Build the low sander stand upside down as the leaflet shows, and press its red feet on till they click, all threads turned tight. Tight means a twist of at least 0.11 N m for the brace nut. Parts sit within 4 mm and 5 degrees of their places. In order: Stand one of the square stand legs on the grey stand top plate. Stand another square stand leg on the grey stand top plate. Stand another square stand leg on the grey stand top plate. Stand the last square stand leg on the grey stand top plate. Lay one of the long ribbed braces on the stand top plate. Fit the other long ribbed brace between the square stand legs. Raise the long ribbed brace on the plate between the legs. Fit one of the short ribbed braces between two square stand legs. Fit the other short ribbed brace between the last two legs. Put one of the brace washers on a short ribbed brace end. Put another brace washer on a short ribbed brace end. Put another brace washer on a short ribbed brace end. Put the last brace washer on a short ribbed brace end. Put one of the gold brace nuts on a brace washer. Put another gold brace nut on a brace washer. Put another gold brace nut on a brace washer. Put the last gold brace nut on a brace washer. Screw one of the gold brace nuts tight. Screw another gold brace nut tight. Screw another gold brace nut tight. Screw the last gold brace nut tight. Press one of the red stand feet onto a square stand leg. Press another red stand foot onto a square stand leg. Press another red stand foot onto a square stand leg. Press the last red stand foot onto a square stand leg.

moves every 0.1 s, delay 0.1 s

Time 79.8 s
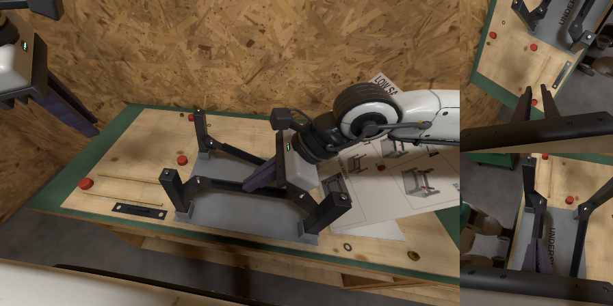C549 R512589303450586508517500599003e615519270 L429555318497597524544523413023e371514265 E509549

R500500500500501500519
hold
R500499500
hold
hold
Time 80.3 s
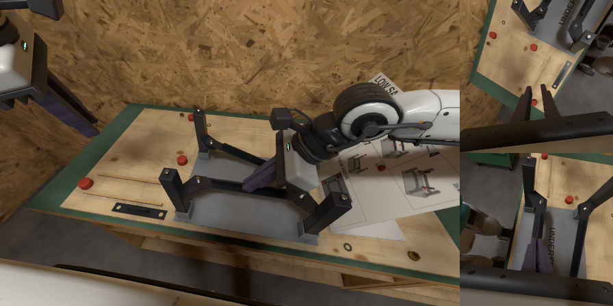C549 R512589303450586508517500598003e615519270 L429555318497597524544523413023e371514265 E509549

hold
R500498500
R500488500
R502477503500499500506
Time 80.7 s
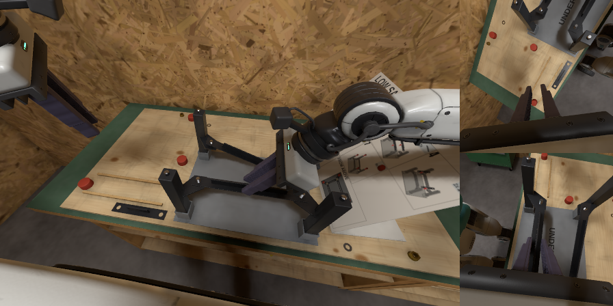C549 R512588303450586509518500598022e615519270 L429555318497597524544523413023e371514265 E509549

R506475520500499499500
R510482538500498498500e491493507
R512496548500497498500
R512509550500498498500
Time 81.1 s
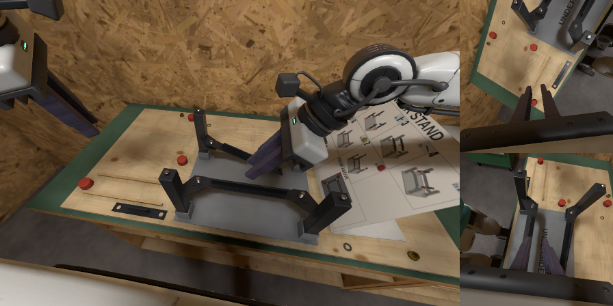C549 R514579312451587508516500599028e613516271 L429555318497597524544523413023e371514265 E509549

R512521548500498498500
R511528543500498498500
R508529532500499498500
R505525520
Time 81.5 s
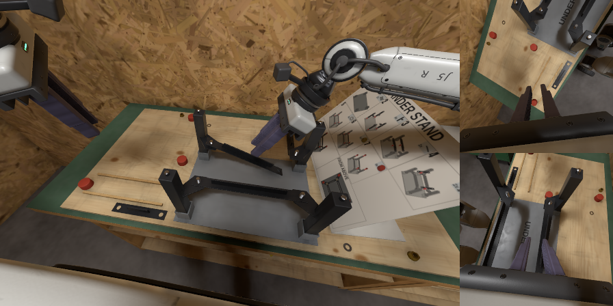C549 R519587332453588505512501599028e606523278 L429555318497597524544523413023e371514265 E509549

R503515510
R501505503
R500500500501500499500
hold
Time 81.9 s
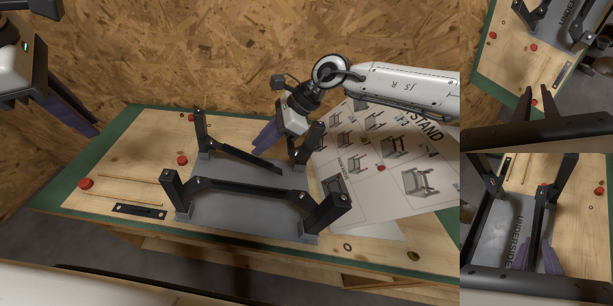C549 R521593338454589505512501599028e604527281 L429555318497597524544523413023e371514265 E509549

R499502500
R495508500
R492515499500499499500
R491518500
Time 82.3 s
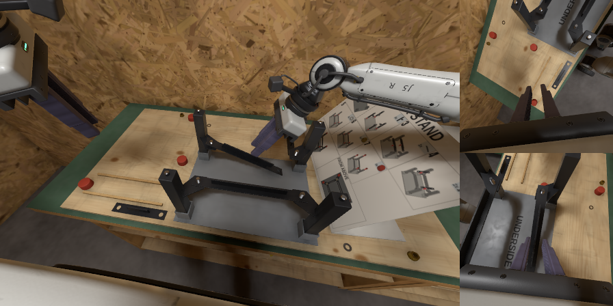C549 R520595338455589505511500599028e603527281 L429555318497597524544523413023e371514265 E509549

R492516501
R494512501
R496508500
hold
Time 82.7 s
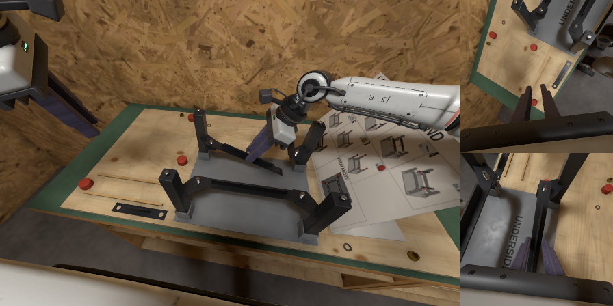C549 R517601338456590505510500599028e600530283 L429555318497597524544523413023e371514265 E509549

hold
R500500500
R500500500500500500472
hold
R500500500
hold
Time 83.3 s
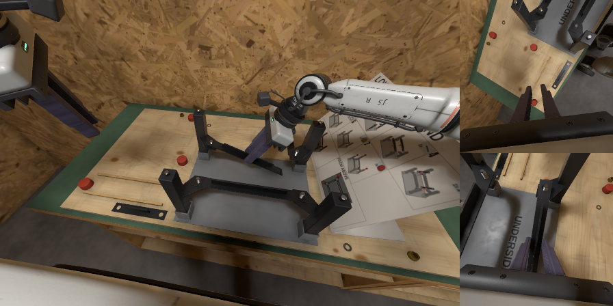C549 R516603338456589505511500599028e600530283 L429555318497597524544523413023e371514265 E509549

hold
hold
R500499500500500499500
R501498500500501498500
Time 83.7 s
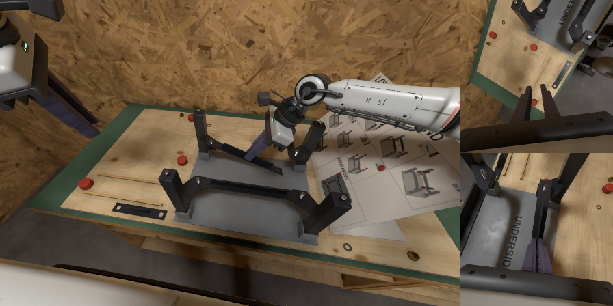C549 R516603338456590505511500599003e600530283 L429555318497597524544523413023e371514265 E509549

R501496498500502496500
R502493496499503493500
R502490493499506492500e491478503
R502488490499508491500
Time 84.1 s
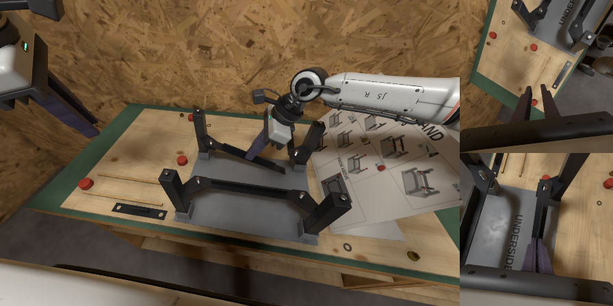C549 R517601337463593506515500599003e598527284 L429555318497597524544523413023e371514265 E509549

R501486489498509490500
R501485490497509490500
R500482491497508490500
R499480492497507490500
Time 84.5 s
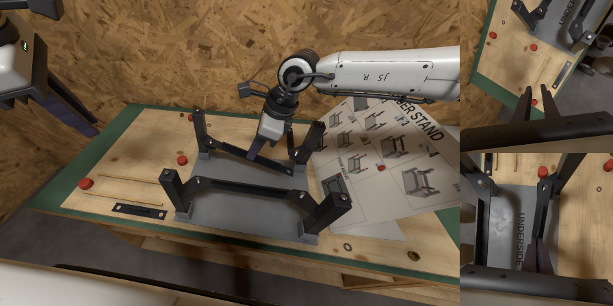C549 R517596333477597507527500596003e593516285 L429555318497597524544523413023e371514265 E509549

R499479495497505490500
R500480498496502490500
R500482501497499491500
R501485504498497493500
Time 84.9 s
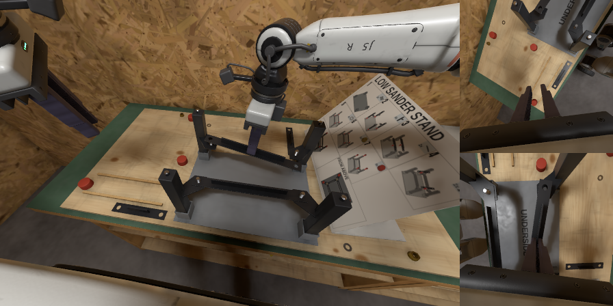C549 R517586330495600502534500594003e583509287 L429555318497597524544523413023e371514265 E509549

R502490506499494496500
R503495509500491499500
R502499511500490500500
R502500510500491500500
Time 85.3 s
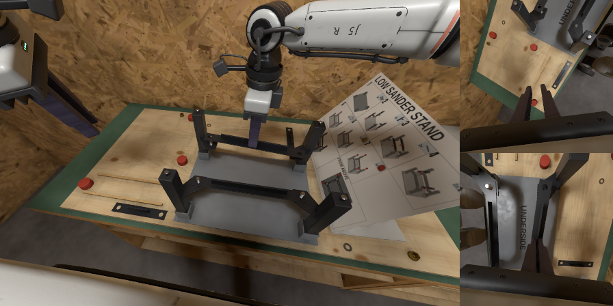C549 R518582334500600500524500597003e578507288 L429555318497597524544523413023e371514265 E509549

R501501507500494500500
hold
hold
hold
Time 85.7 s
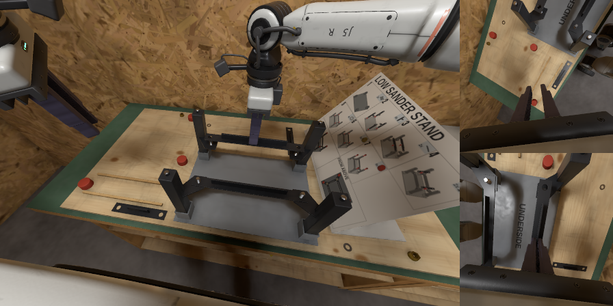C549 R518583336500600500516500599003e576509288 L429555318497597524544523413023e371514265 E509549

R500500500
R501502499
R501504498
R500504499500499500500
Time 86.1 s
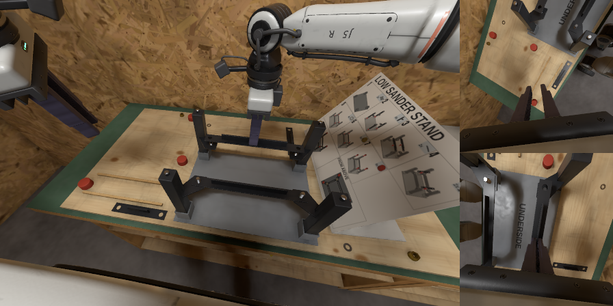C549 R519584336500600500516500599003e577509288 L429555318497597524544523413023e371514265 E509549

R500505500
R500505500
R500505500
R500504500
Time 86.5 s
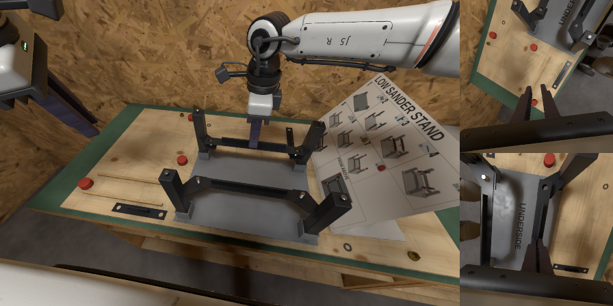C549 R519586336500600500516500599003e577510289 L429555318497597524544523413023e371514265 E509549

R501506499
R501507499
R501507500
R500499500500500500500
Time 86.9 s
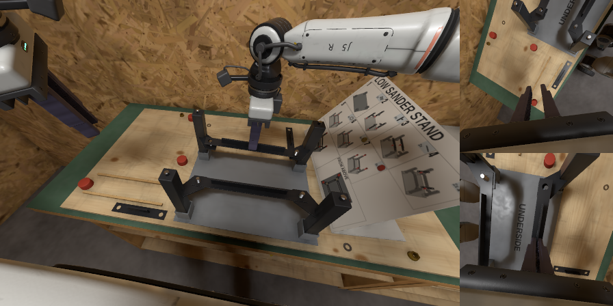C549 R518588336498600501515500599004e578511289 L429555318497597524544523413023e371514265 E509549

R500499500500500499500
hold
hold
hold
hold
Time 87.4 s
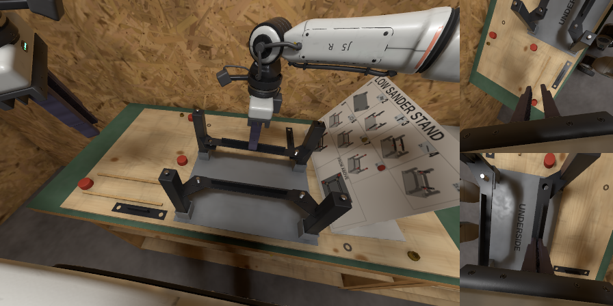C549 R518588336498600501515499599003e578511289 L429555318497597524544523413023e371514265 E509549

R501500500499500498500
R501501500499501497500
R501504500
R501507501499501497500
R501508501
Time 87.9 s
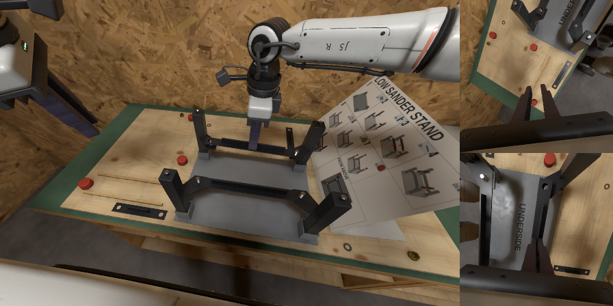C549 R518588336499600500516500599004e577511289 L429555318497597524544523413023e371514265 E509549

R501510501499501497500
hold
R502511501
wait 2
R501498501
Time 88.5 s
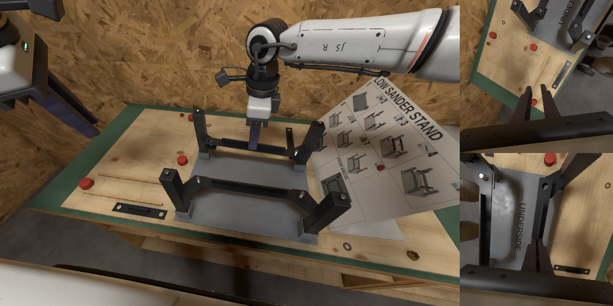C549 R518588336500600500516500599003e576512290 L429555319497597524544523413023e371514265 E509549

R501487501
R499483501
R499487500
R500494500
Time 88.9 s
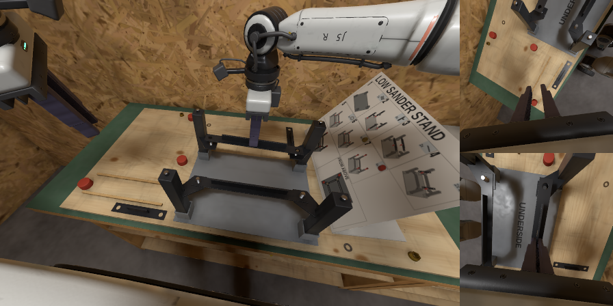C549 R519584336502600499517501599003e575510289 L429555318497597523544522413023e371514265 E509549

hold
hold
hold
R500500500
R501502500500499499500
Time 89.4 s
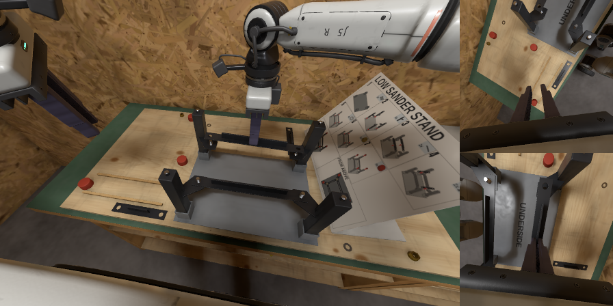C549 R519583336502600499517501599003e575509289 L429555318497597524544523413023e371514265 E509549

R501504499500498498500
R501504499500498498500
R500505499
R500505499
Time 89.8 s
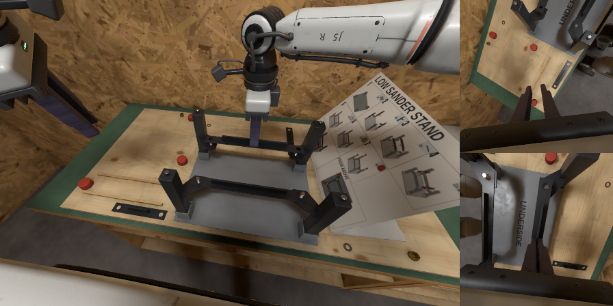C549 R519585336505600499514500599003e574510289 L429555318497597524544523413023e371514265 E509549

R500505500
R500505500
R500505500
R501506499
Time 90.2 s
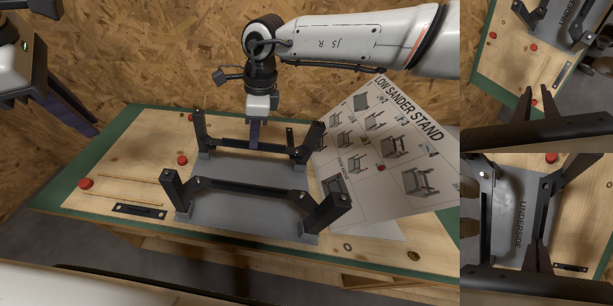C549 R519587336503600499514500599003e575511290 L429555318497597524544523413023e371514265 E509549

R500499500500500499500
hold
hold
hold
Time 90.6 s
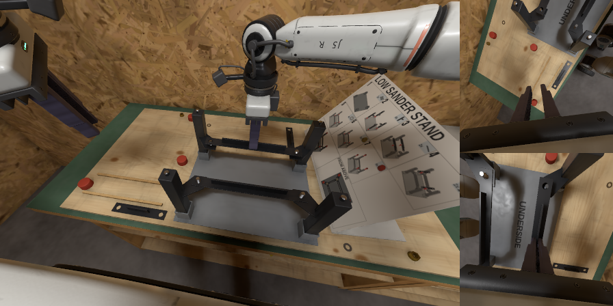C549 R519587336503600499514500599003e575511289 L429555318497597524544523413023e371514265 E509549

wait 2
R501499500500500499500
R501501499499500498500
R501504499
R501507500
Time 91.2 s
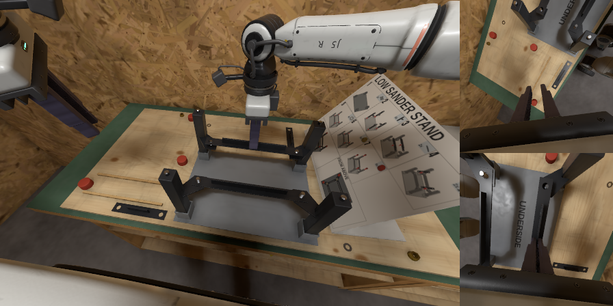C549 R519587336504600499514500599003e575511290 L429555318497597524544523413023e371514265 E509549

R502508500
R502509500
R501510500499501497500
hold
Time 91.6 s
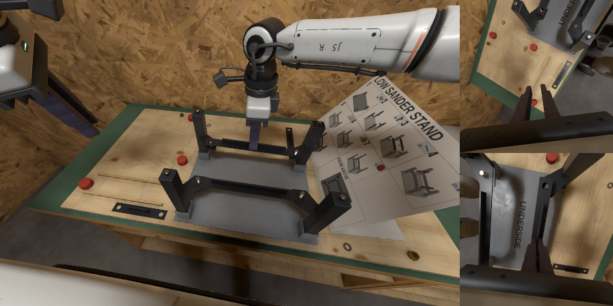C549 R519588336503600500514500599003e575512290 L429555319497597524544523413023e371514265 E509549

R502510500
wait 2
R501497500
R501486500
R500483501
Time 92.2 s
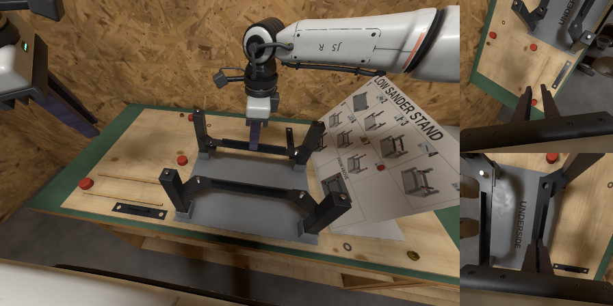C549 R519588336503600499514500599003e575511290 L429555319497597524544523413023e371514265 E509549

R500487500
hold
hold
hold
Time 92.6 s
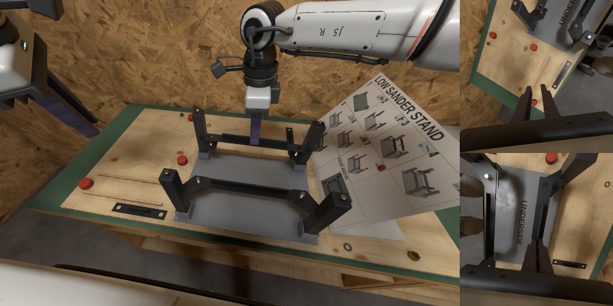C549 R519583335505600498515501599003e574509289 L429555318497597524544523413023e371514265 E509549

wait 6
R500501500
R499503500500500499500
R498504500501501498500
R498504500501501498500
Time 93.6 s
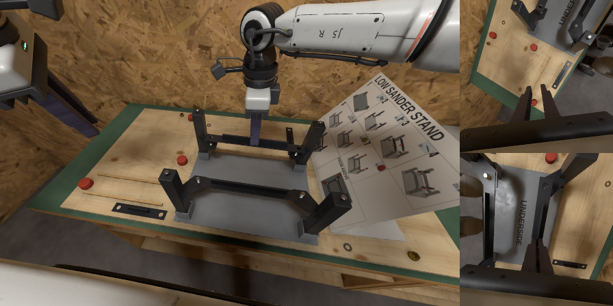C549 R519584336506600498515501599003e573509289 L429555318497597524544523413023e371514265 E509549

R499504500500500499500
R500505500
R500505500
R500504499
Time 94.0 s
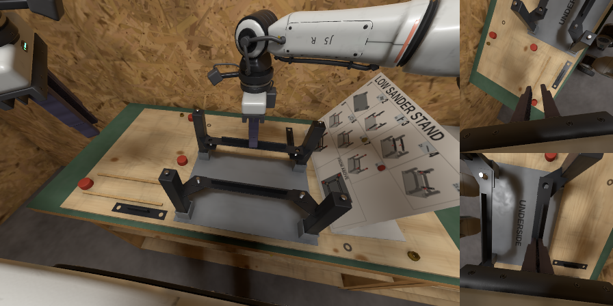C549 R519586336508600499515500599003e572510290 L429555318497597524544523413023e371514265 E509549

R500505499
R500506500
R500499500500500500500
R501497500500500498500
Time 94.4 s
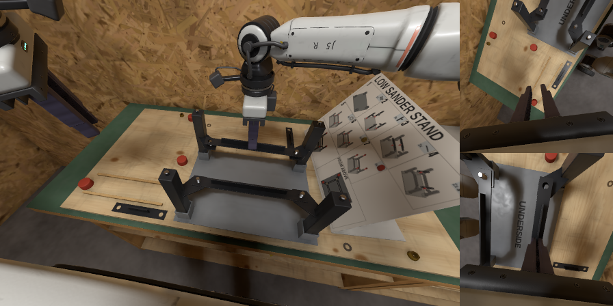C549 R518588336505600500515500599003e573511290 L429555318497597524544523413023e371514265 E509549

hold
hold
hold
hold
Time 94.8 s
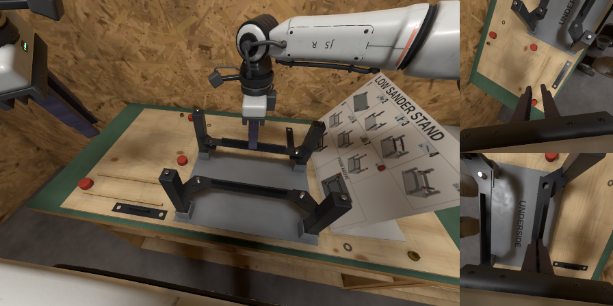C549 R519587336507600499515500599003e573511290 L429555318497597524544523413023e371514265 E509549

hold
R500501500499500499500
R500504500
R501506500
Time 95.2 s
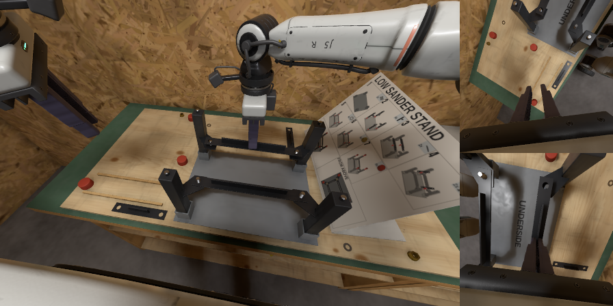C549 R518587336506600499515500599003e573511290 L429555318497597524544523413023e371514265 E509549

R501507500499501497500
R501508500
R501510500
R501511500
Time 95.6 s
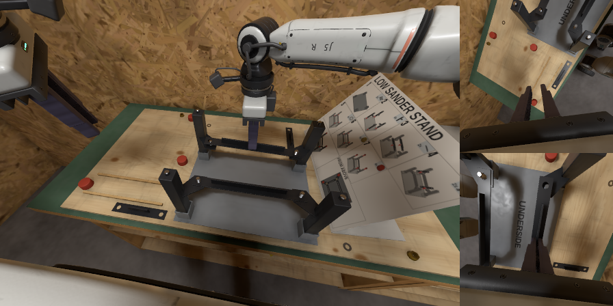C549 R518588336506600499515500599003e573512291 L429555319497597524544523413023e371514265 E509549

hold
R500500501500500499500
hold
hold
hold
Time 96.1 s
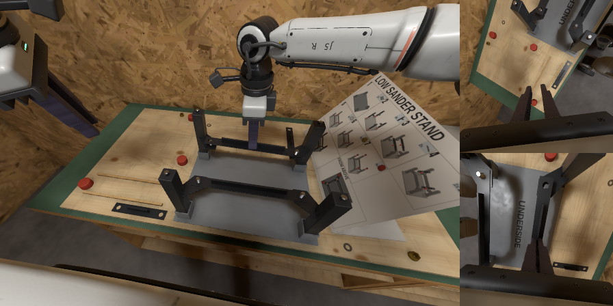C549 R519588336507600499515500599003e572511290 L429555318497597523544522413023e371514264 E509549

R500499499500500500500
hold
R500498499
R501495499499500499500
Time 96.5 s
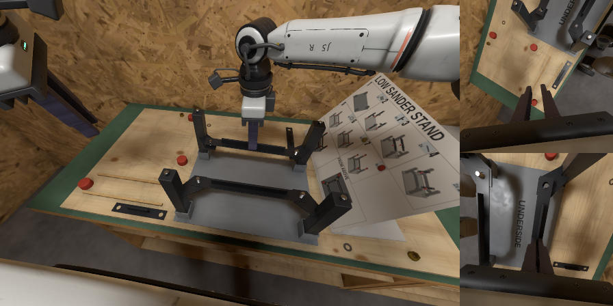C549 R519588336507600499515500599003e572512290 L429555318497597524544523413023e371514265 E509549

R501492499
R500490499
R500490500
R500491500
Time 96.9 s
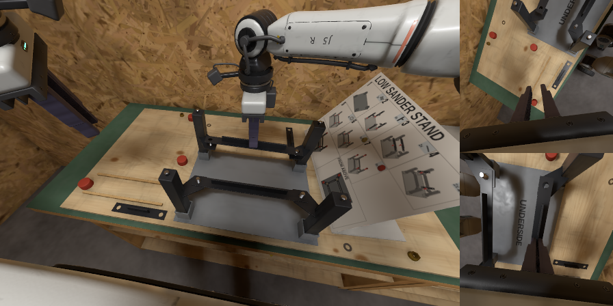C549 R519586335508600498515501599003e572510290 L429555318497597524544523413023e371514265 E509549

R500493500
R500496500
hold
hold
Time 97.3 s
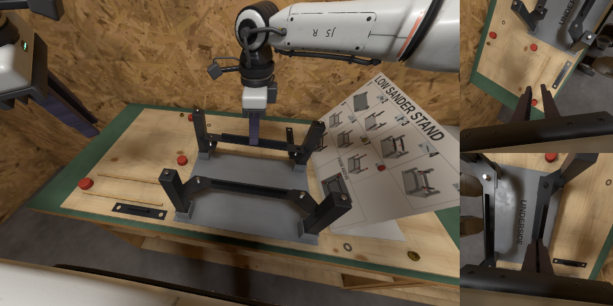C549 R519583336508600498516501599003e572509290 L429555318497597524544523413023e371514265 E509549

R500500500500500499500
R501503500500499498500
R501505500500499498500
R501505500500500498500
R500504500
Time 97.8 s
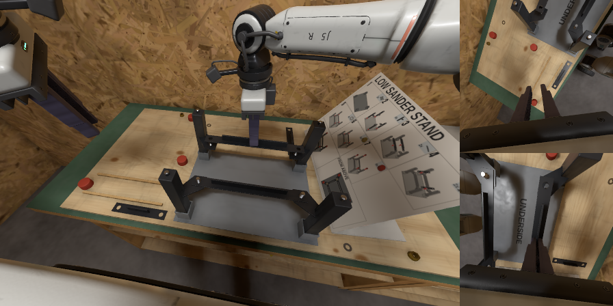C549 R519584336510599498515501599003e570510290 L429555318497597524544523413023e371514265 E509549

R500504500
R500505500
R500506500
R501506499
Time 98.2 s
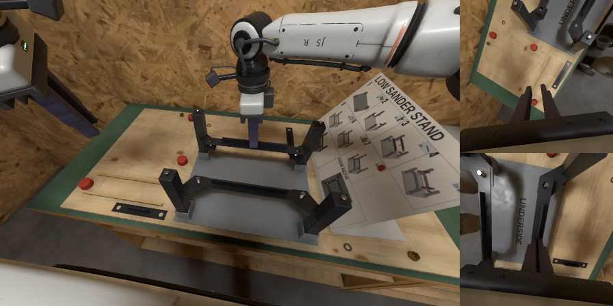C549 R519586336511599498515500599003e570511290 L429555318497597524544523413023e371514265 E509549

R501507499
R501508500
R500499500500500500500
R500498500500500499500
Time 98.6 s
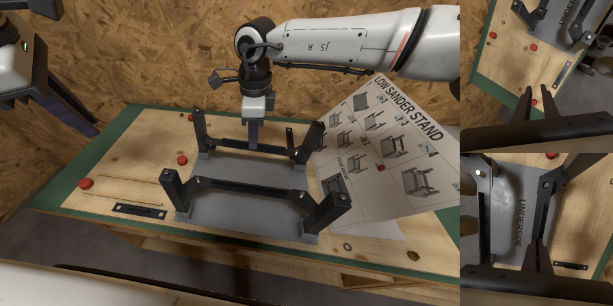C549 R519588336509600499515500599004e571512291 L429555318497597524544523413023e371514265 E509549

hold
R500499500500500499500
hold
hold
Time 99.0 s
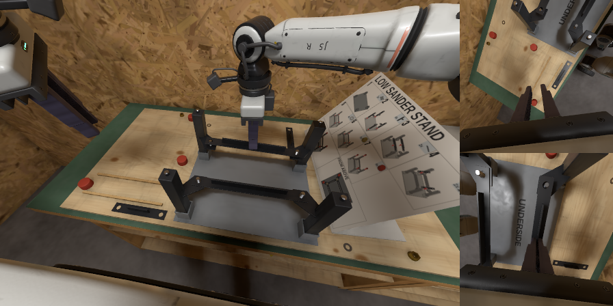C549 R519588336510600499515500599003e571511290 L429555318497597524544523413023e371514265 E509549

R501499499499500499500
R501501499499500498500
R501504499
R501505500
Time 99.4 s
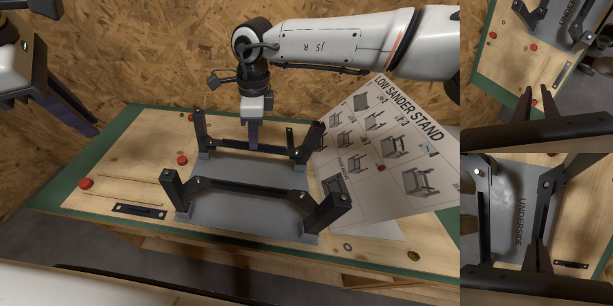C549 R519588336511599498515500599003e570512290 L429555318497597524544523413023e371514265 E509549

R501505500500500499500
R501505500
R501504500
R501503500500499501500
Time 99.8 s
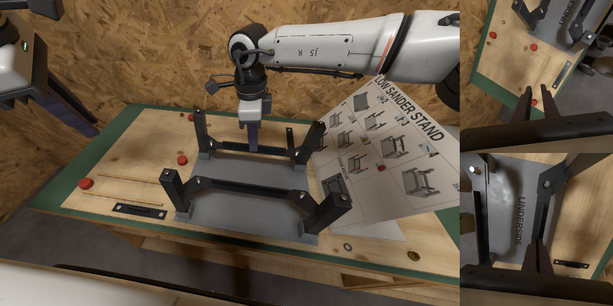C549 R520590336514599498515500599003e569512291 L429555318497597524544523413023e372514265 E509549

hold
hold
R501500499499500500500
R501500499499500499519
R501500499500500498500
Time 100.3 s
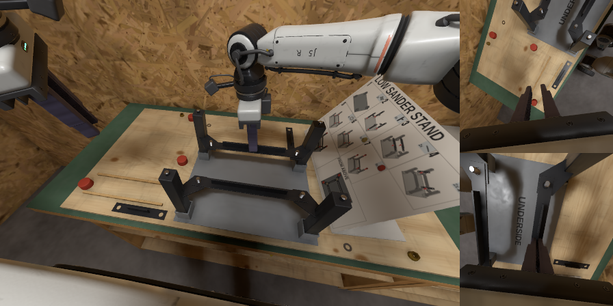C549 R519590336514599497515501599003e568513291 L429555318497597524544523413023e371514265 E509549

hold
hold
hold
hold
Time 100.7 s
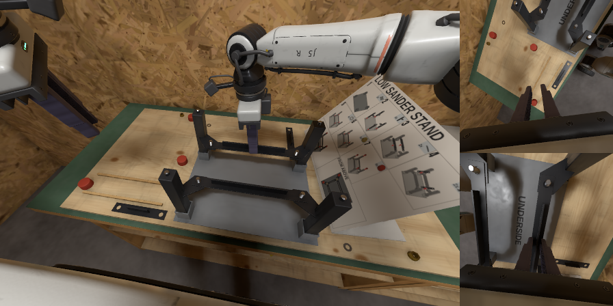C549 R520590335515599498515500599022e568512291 L429555318497597524544523413023e371514265 E509549

R500498500
R500487501500500502500
R502476499500500503500
R519475489501501502500
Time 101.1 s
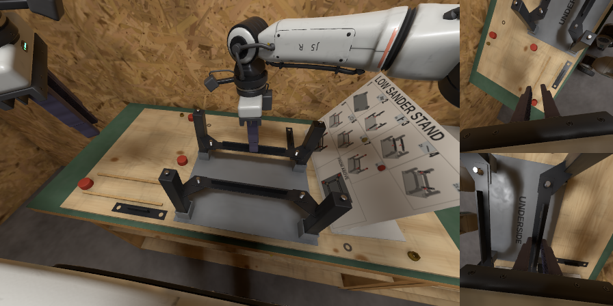C549 R520586335513599498515500599022e569511291 L429555318497597524544523413023e371514265 E509549

R538480479503503501500
R546482475504504500500
R547483474504504500500
R546483473504505500500e548485469
